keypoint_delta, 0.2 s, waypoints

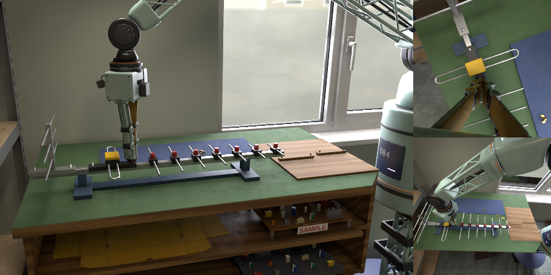R -223 386 1117, 0 100 0, 21 0 98, 3. Base. Camera 1293, 0 29 96, 100 0 0

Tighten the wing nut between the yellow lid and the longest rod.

R502500500495500507506500493 B500500500
